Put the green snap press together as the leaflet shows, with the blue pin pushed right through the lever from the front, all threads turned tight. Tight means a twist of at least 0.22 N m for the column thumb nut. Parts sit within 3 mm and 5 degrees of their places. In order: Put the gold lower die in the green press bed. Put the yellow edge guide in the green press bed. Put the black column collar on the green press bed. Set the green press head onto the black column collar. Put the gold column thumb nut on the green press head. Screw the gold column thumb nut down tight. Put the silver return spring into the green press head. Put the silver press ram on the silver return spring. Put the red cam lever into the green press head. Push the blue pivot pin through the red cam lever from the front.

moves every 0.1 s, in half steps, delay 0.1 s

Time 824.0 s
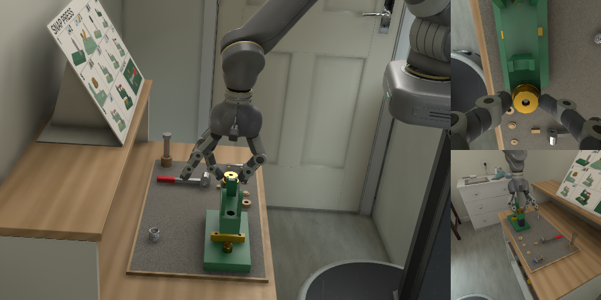C527 R513654522500600500400500496032t500471676i530602673m500527678r470599674e580520554

R500500500500404500500i500513491r500515490e486498524
R500500500500402500500t500499500i500512491r500513491
R501500498500410500500i500511492r500512491
R500500500500446500500i500508494r500508493
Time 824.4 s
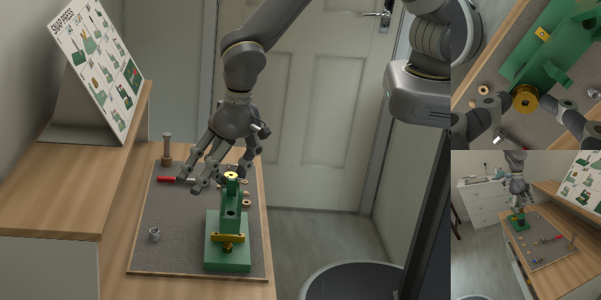C527 R513654522500600500430500429034t500470676i530618663m500528678r470618663e577519560

Rr500505496
Ri500502498
Rr500505496
Rt500504500m500495500r500503497
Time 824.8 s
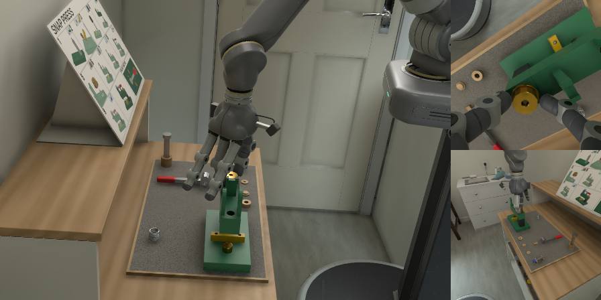C527 R513654522500600500442500419034t500470676i530623659m500528678r470621660e576520561

R500498500500502500500t500505500m500494500r500502498
R500500500500504500500
R500500500500506500500t500501500m500499500
R500500500500514500500t500507498i500501499m500489496r500498502
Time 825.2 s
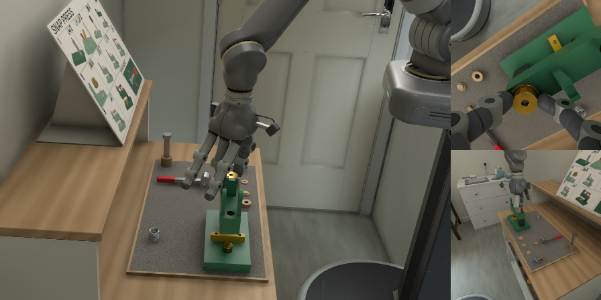C527 R513654522500600500440500420028t500472676i530622660m500524679r470624657e577520560

R500500500500546500500t500514495i500498502m500478491r500493506
R499500502500580500500t500520493i500494505m500470487
R499500502500594500500t500519493i500492506r500492506
R499498502500596500500t500519493i500491507r500492506
